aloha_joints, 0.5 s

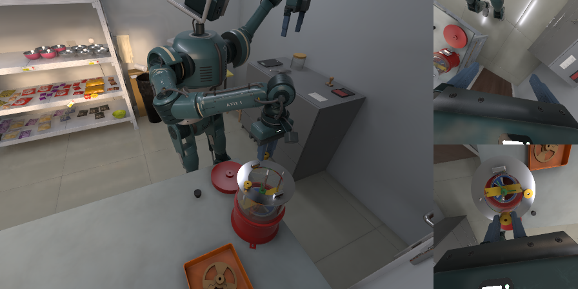R joints 92 33 -73 67 84 -107 -129, 570 -236 355, 0 0 -100, -29 -96 0, 24. L joints -9 134 48 100 -39 108 -139, 317 269 578, 0 0 -100, 0 100 0, 110. Torso joints 484. Base. Camera 763 -653 775, -52 54 -66, 72 70 1
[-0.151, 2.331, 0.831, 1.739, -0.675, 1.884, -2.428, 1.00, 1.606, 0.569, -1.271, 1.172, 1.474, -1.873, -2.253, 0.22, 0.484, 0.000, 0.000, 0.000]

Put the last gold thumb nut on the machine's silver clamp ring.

[-0.151, 2.337, 0.833, 1.724, -0.671, 1.893, -2.433, 1.00, 1.632, 0.320, -1.352, 0.842, 1.451, -1.786, -2.555, 0.01, 0.480, 0.000, 0.000, 0.000]
